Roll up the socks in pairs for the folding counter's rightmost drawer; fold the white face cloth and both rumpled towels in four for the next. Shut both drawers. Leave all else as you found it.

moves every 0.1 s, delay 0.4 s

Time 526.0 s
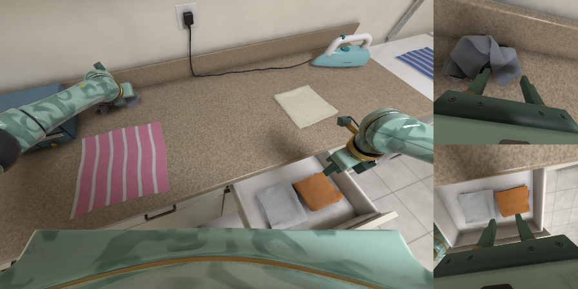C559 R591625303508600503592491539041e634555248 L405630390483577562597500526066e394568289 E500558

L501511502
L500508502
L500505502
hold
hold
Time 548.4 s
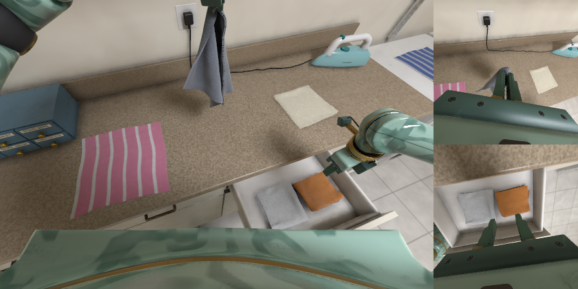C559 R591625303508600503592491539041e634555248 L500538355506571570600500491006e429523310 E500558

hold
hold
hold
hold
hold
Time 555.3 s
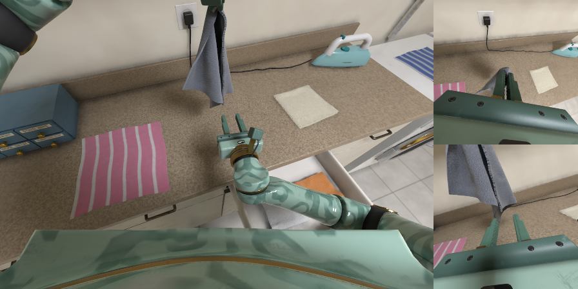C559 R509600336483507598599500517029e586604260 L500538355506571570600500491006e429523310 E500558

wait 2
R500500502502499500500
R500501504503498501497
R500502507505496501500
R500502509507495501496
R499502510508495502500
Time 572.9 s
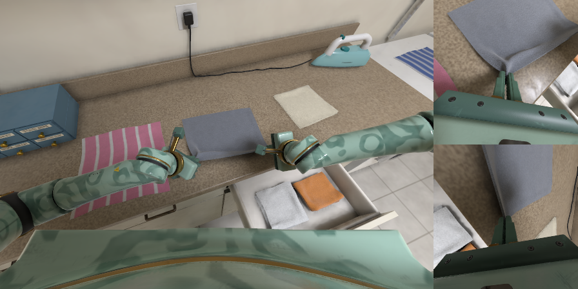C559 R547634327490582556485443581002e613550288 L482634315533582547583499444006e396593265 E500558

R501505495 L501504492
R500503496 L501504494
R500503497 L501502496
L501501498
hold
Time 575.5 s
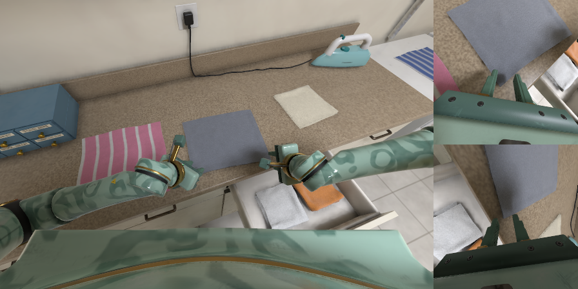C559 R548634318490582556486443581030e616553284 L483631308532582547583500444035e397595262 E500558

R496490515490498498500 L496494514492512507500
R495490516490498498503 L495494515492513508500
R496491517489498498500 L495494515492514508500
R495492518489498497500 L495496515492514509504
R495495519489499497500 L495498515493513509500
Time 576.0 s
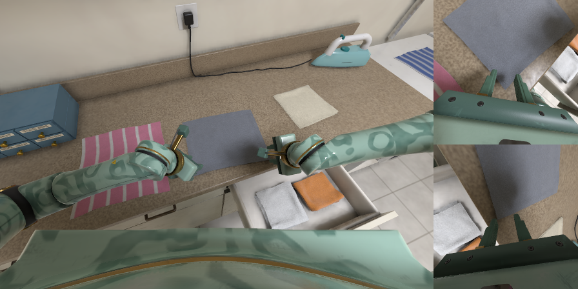C559 R547631323491588546482453587035e614545289 L482629313531588535573501432038e397590271 E500558

R494499520489500497505 L495500515494513509503
R494501521489500498500 L495502516494514510500
R494502522490500498500 L495503516495514510500
R494503522490500498500 L495503516495513510500
R493503522490500497504 L495503515495513510503
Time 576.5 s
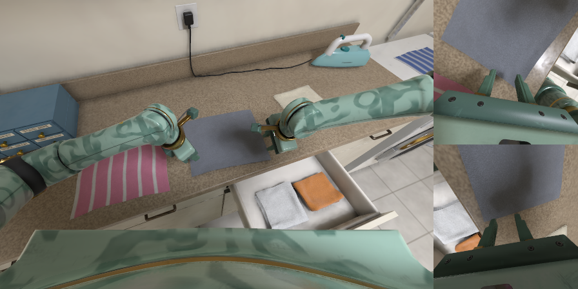C559 R545628333494596527479472594043e605537296 L479628321523596516554502416044e401582284 E500558

R493503520490500497500 L495503515496513510500
R494503518491500498500 L495503514497512509500
R496502514493500499500 L497502511497509507500
R497501510495500499500 L498501507498506505500
L499500503499503503500
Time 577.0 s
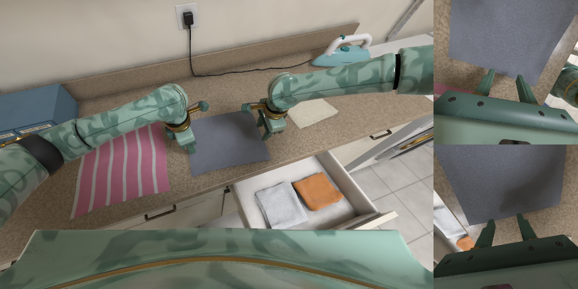C559 R541630344499600508478492597047e592537304 L477630330507600504531501405047e409577293 E500558

R499499501
hold
hold
R500503500 L500503500
R500506500 L500507500
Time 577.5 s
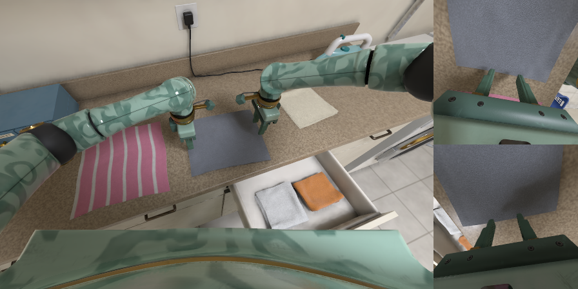C559 R540631349500600500478500597047e586540306 L476631333500600500522500402047e414575296 E500558

R500510499 L500510500
R501513499 L501513500
R501514499 L501514500
R501514500 L501514500
R500511500500500500500 L500511500
R500508499 L500508499
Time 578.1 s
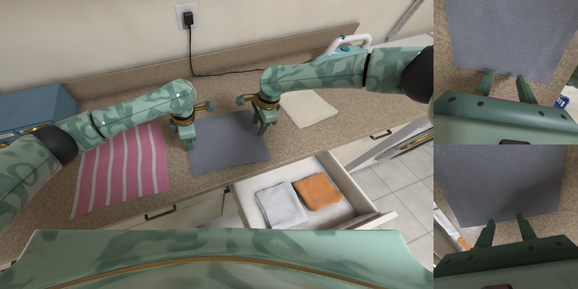C559 R540634349500600500478500597047e586543306 L476634333500600500522500402047e415577295 E500558

L500504499501499499500
hold
L500500500500500500500
hold
hold
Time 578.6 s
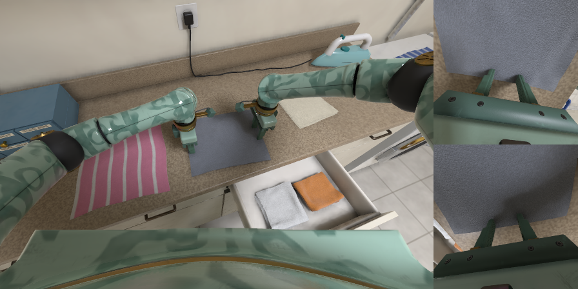C559 R540640349500600500478500597047e585546306 L476640334500600500522500402047e416580294 E500558

hold
R500501500 L500501500
R500502500
L500502499
R500502499500500500494 L500502500500500500494
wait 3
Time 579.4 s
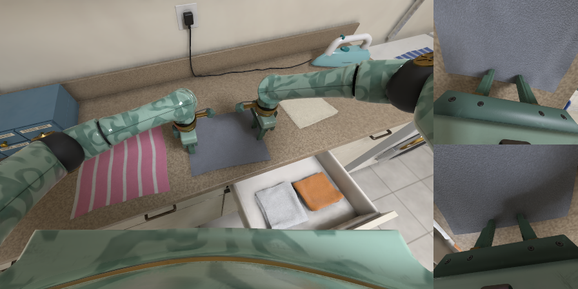C559 R540640349500600500478500597047e585547306 L476640334500600500522500403047e416580294 E500558

R500502500499500500496 L499502499500500500496
hold
R501502500500500500494 L500502500500500500494
hold
R501503500500500500496 L500502500500500500496
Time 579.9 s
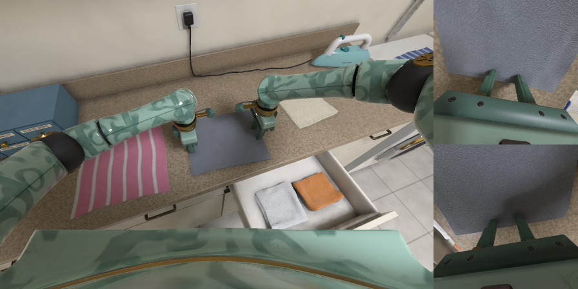C559 R540640349500600500478500597037e584547306 L476640334500600500522500403038e416580294 E500558

hold
R500502500500500500494 L500502500500500500494
hold
R500502500500500500496 L500503500500500500496
hold
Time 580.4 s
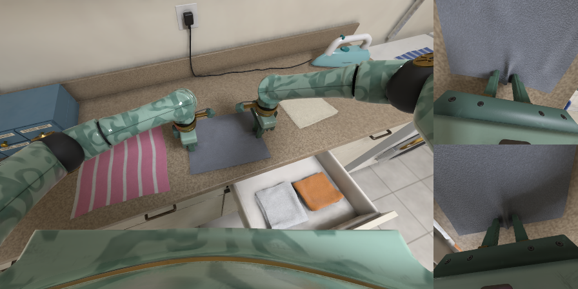C559 R540640349500600500478500597028e585547306 L476640334500600500522500403028e416580294 E500558

R501502500500500500494 L499502499500500500494
hold
R501503500500500500496 L500502500500500500496
L500502500
R501502499500500499496 L500503500500500500495
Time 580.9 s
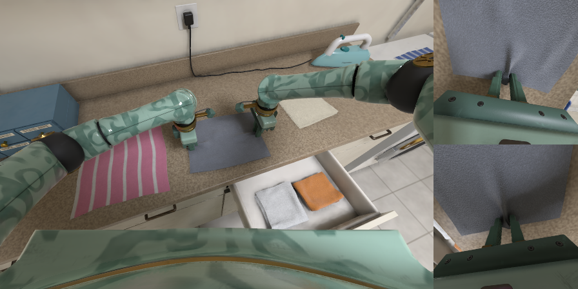C558 R540640349500600500478500598013e585547306 L476640334500600501522500403013e416580294 E500558

L500503500500500500495
R500502500499500500500
R500503500 L500502500
hold
R500502500500500500490
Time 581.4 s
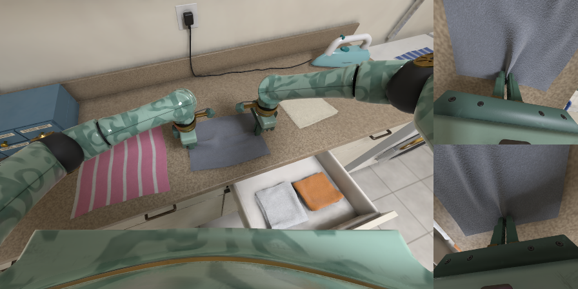C559 R540640349500600501478499598005e585547306 L476640334501600501522501402007e416580294 E500558

hold
hold
hold
hold
R501503500
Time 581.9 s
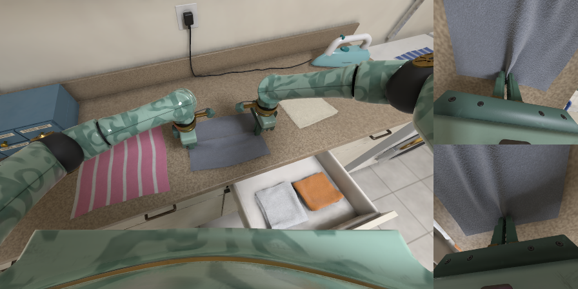C558 R540640349500600500478500598004e585547306 L476640334501600501522501402007e416580294 E500558

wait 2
R501499499 L500499500
R501495499 L499495500499500501500
R501489500 L499489500
R500483500 L500483500
R500479499 L499480499
R500478499500500499500 L499478500
R500478501 L499478502
R500478503 L499478503
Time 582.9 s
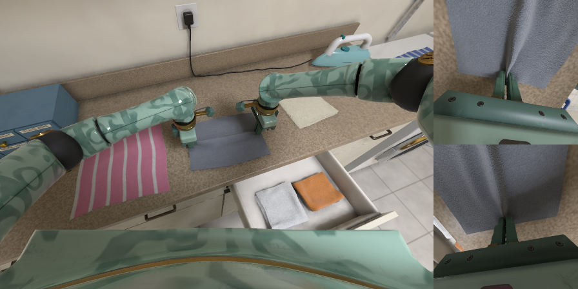C559 R541637349500600500478500598004e586544306 L476637334500600500522500403006e415578295 E500558

R499478504 L499478503
R499478505 L499478504
R499479505 L498479505
R499479506 L498479506
R498481508501500500500 L498480509501500501500
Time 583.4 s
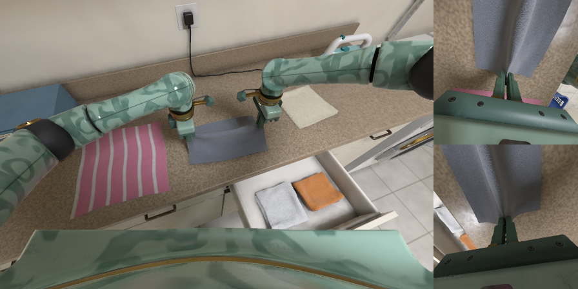C559 R541626350500600500478500598004e588537306 L475626335500600500522500403006e413571298 E500558

R497482511e495489501 L497482511502500501500
R497484514503500501500 L497485513503500501500
R496485517504500501500 L495486516503500501500
R496487517504500501500 L496487517503500501500
R497489515504500501500 L496488516504500501500
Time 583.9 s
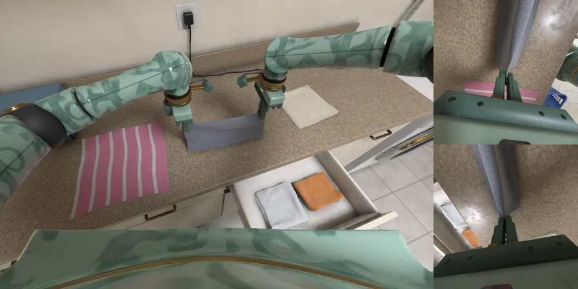C559 R540615353500600501478499598004e587532306 L475615338499600501522501403006e413564301 E500558

R497492512 L497492512
R498494509503500500500 L498494508502500500500
L499496504502500500500
R500498501
hold
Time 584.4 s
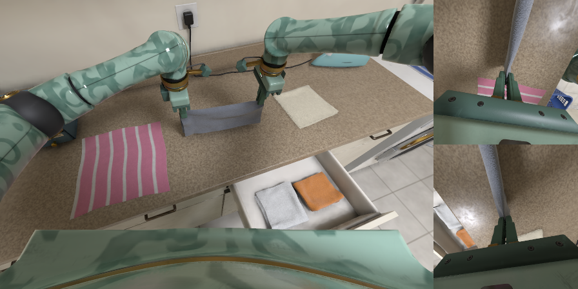C559 R538608361499600507478493597004e584530307 L473608347498600507522507403006e414561303 E500558

hold
hold
hold
hold
hold
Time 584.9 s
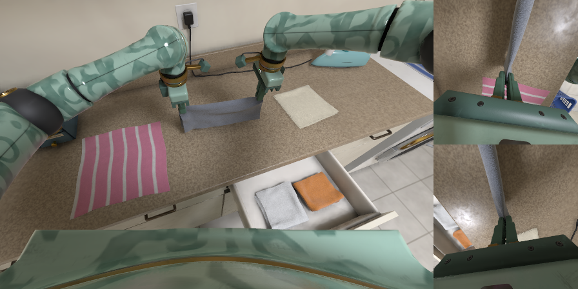C559 R538607363499600508478491597004e584530307 L472607348498600508522509403006e414560303 E500558

hold
hold
hold
hold
hold
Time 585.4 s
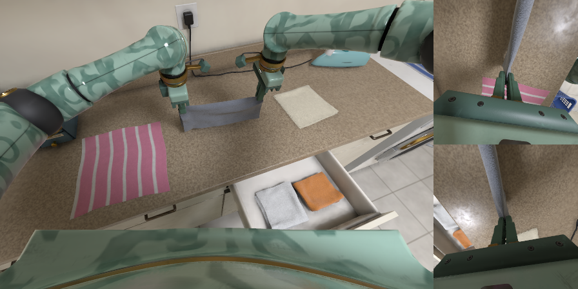C559 R538607363499600508478492597004e584530307 L472607348498600508522509403006e414560303 E500558

hold
hold
hold
hold
hold
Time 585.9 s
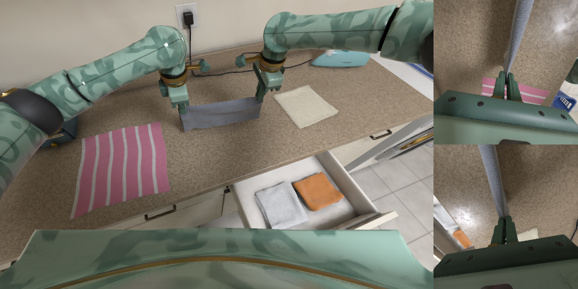C559 R538607363499600508478492597004e584530307 L472607348498600508522509403006e414560303 E500558

hold
hold
R500502498501500501500 L500502498501500500500
R500504496502500501500 L500505497502500500500
R501507494503500501500 L501508494503500501500
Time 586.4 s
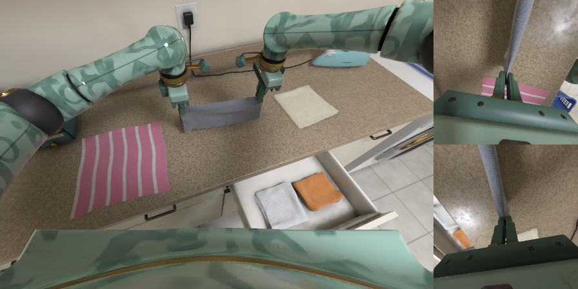C559 R538607363499600508478492597004e584530307 L472607348498600508522509403006e414560303 E500558

R501509493505500501500 L501509493504500501500e498511495
R502511491505499502500 L502511491505500501500
R502511490505499502500 L502511490505500501500
R503509488505500502500 L503509488505500501500
R503507486506500501500 L503507486505500501500
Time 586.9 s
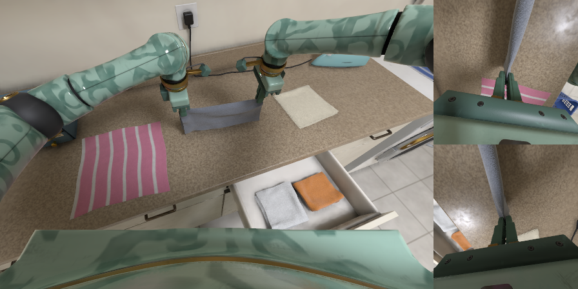C559 R538610361497599513478487597004e587531306 L473610346497599512522513403006e413563302 E500558

R504506486506500501500 L503506485505500501500
R503506485505500501500e512497494 L503505485505500501500
R503506485504500502500 L503506485505500501500
R503505485505500502500 L503506486505500501500
R504506486505500501500 L504506486505500502500
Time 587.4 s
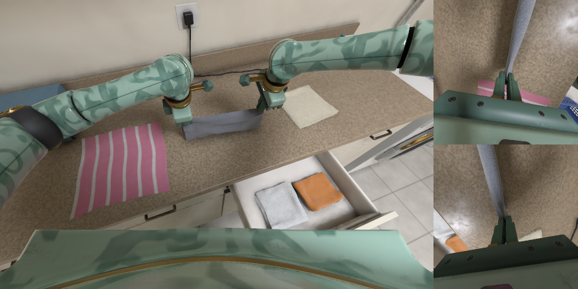C559 R539615355495597522478477595004e594531303 L474615340495598522522522405006e411567299 E500558

R504507486505500501500 L504507486505500502490
R503508487505500501500 L503509487505500501500
R503510488505500501500 L502510488504500501500
R503511488505500501500 L502510488504500501500
R503510489505500501500 L503510488505501501500
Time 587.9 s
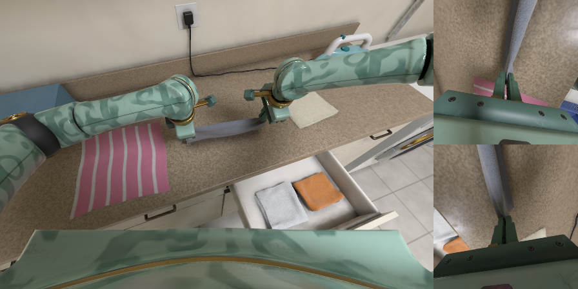C559 R541618348492595530479469593004e600532299 L476618333493595531521531408005e410570297 E500558

R502510488505500501500 L503511488505501501500
R502510488505500501500 L503511488505500501500
R503511488505500501500 L503511488505500501500
R503511489505500502500 L503510489505500502500
R503511489505500502500 L503511488505500502500
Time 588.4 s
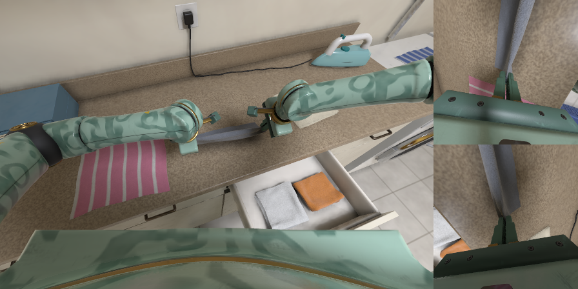C559 R542624342491592538479461590003e605537297 L477624327492592538520539410005e410575295 E500558

R503511489505500501500 L502511489505500501500
R503511489505500501500 L502511489505500501500
R502511488505500501500 L502511489505500501500
R503511489505500501500 L503511488505500501500
R503511489505500501500 L503511488504500501500
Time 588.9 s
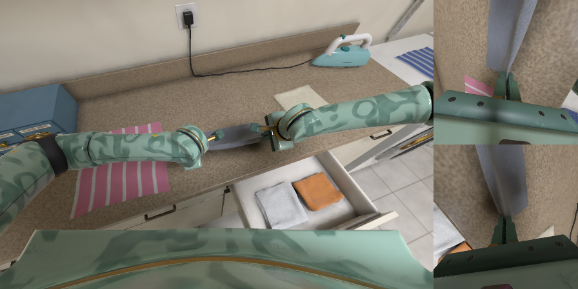C559 R544630336489588546480453586003e609543293 L478630321490588546519547414005e412580292 E500558

R502510489505500501500 L502510489504500501500
R502509490504500501500 L502509490504500501500
R501507492503500501500 L502507492503500501500
R501505495503500501500 L501505494502500501500
R501502497
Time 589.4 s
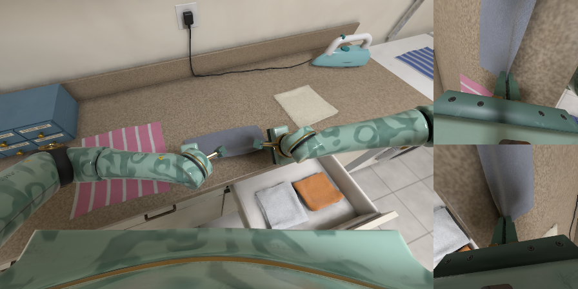C559 R545635330487584553481446582003e612551289 L480635315488584553519554418005e414586288 E500558

L500501499501500500500
hold
R500500500
hold
hold
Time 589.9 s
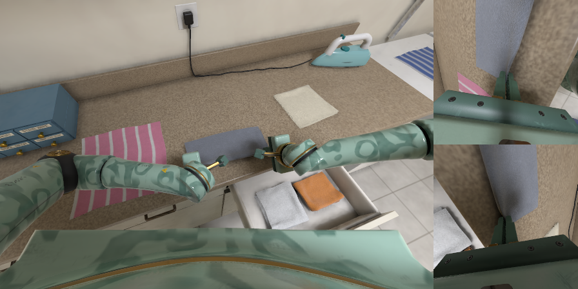C559 R546638328486582556482442580003e613554286 L480638313487582556518557420005e415588287 E500558

R500500500500501499510e497497504 L500499500500500500510
R500499500500501499513 L500498500500500500512
R501498499 L500497499
R501498497500500500508 L501497497500500500508
R501497495 L501497495
R501497493500500499505 L501497494500500500505
R502497493 L502497493
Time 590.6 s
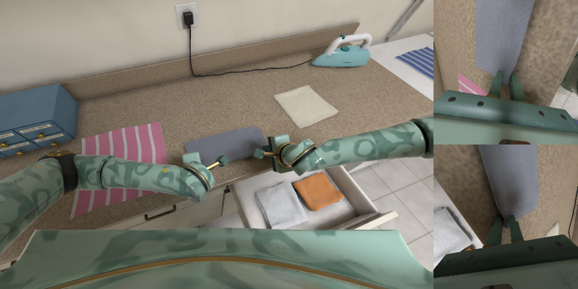C559 R546638328488582556482443580016e613553287 L480638313487582556518557420017e415588287 E500558

R502497492500500500500 L502497492
R502496491 L502496491
R502496491 L502496491
R501498494 L501498494
hold
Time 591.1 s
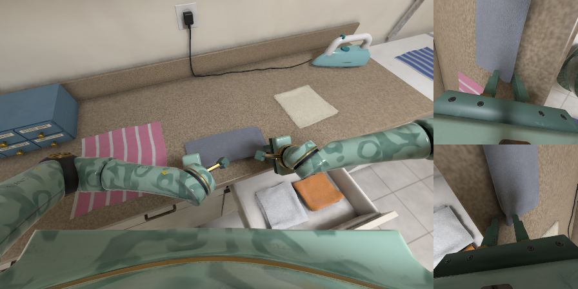C559 R547636325488582556482443580029e614553286 L481636310488582556518557420030e416590285 E500558

hold
hold
R500499500
hold
Le500512485
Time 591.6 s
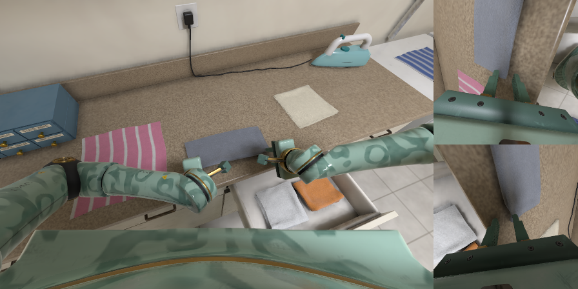C559 R547635322488582556482443580029e615553285 L482635307487582556518557420030e416591284 E500558

Le501524470
Le503528463
Le505525463
Le508522464
Le510520464
Le512518465
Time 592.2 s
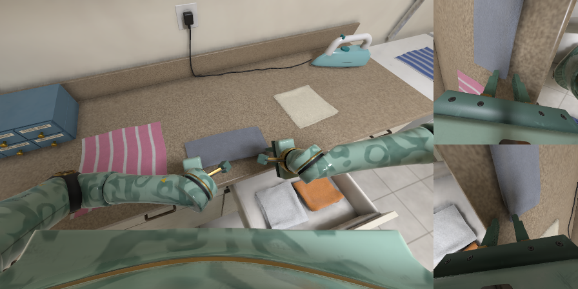C559 R547635322488582556482443580029e616553285 L482635307487582555518557420030e417598275 E500558

Le514516465
Le515513466
L500499499e517511466
R500499499500500500503 L499498499501499500503e518509469
R500494498499500500500 L499494497500499500500e515506477
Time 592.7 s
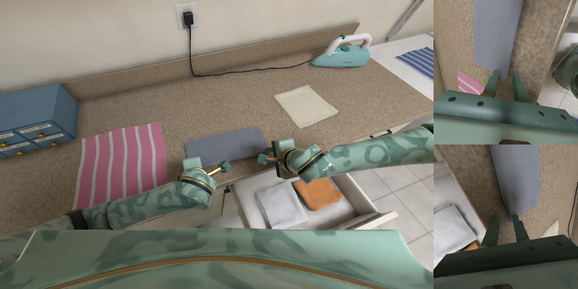C559 R547635322488582556482443580029e615553285 L482635307488583555518556419030e422609256 E500558

R500487497497501500503 L499488496499500499504
R499481496495503500500 L499482495497500498500
R496480496494506500500 L498480494496499496503
R493483499493509500500 L494483496497499494500
R489488503493513500505 L491488498497498493500
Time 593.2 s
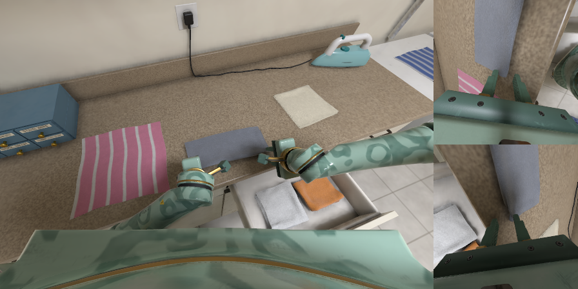C559 R547633322488583554482444581035e616551285 L481633306488583555519556419035e429613243 E500558

R487491505493515500500 L488493500497498492500
R486493506492516501503 L488495500498498491505
R486494506492516501500 L488495500498498491500
R486494506493516501500 L488495500498498491503
R486494505493516500500 L488495501498498491500
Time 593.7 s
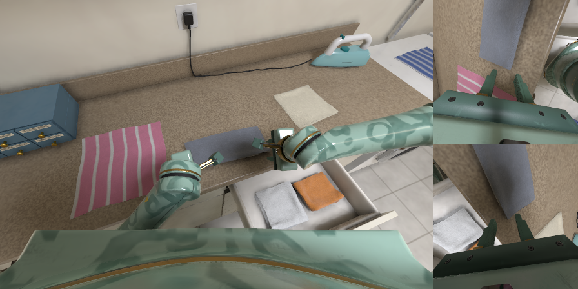C559 R543625322497589546498454589040e611547291 L478625305496587549526548416038e432613238 E500558

R486494505493517500505 L489495501498498491500
R486494505492517501500 L489494501498498491500
R486495505493516501503 L488494501498498491505
R486496505493516502500 L488496501498499491500
R485498505494516502500 L489497501498500491503
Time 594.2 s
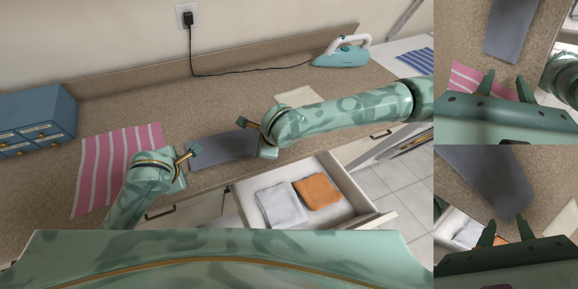C559 R536622325507594533526466591048e599544300 L472623305509589546537539416046e426613235 E500558

R485501505495517503500 L490498501498501491500
R486504504496517504504 L490499502498502491503
R486505503497517504500 L489500502498503491500
R486505504497517504500 L490500502498503491503
R485505504497517504500 L490500502498502491500
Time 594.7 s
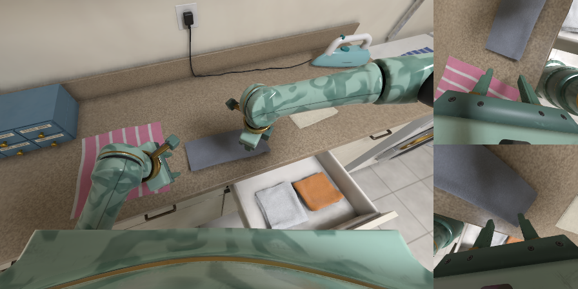C559 R528621328511598519553478582051e589542305 L466621306523588542544529415054e418611233 E500558

R485505504497517504504 L490500502498502491503
R486505504497517504500 L489500502498503491500
R485506504497517505500 L489500501498503491503
R485506504497517505500 L489499502498502491500
R486505504497516504504 L490499502498502490503
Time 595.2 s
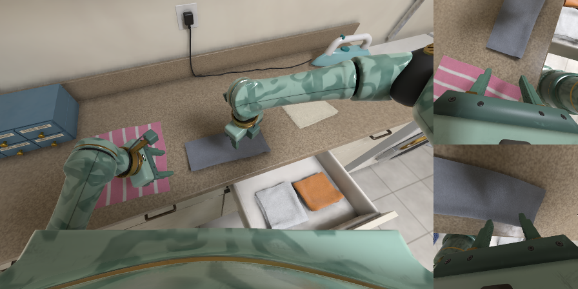C559 R521624330509599510578487562059e581544307 L461621307539584537544519412063e409608230 E500558

R486504504497516504500 L491500502498503491500
R487504503497515504500 L492500501499502492500
R490503503498511503500 L493499501499501494500
R493502502499508502500 L495499501499501496500
R496501501
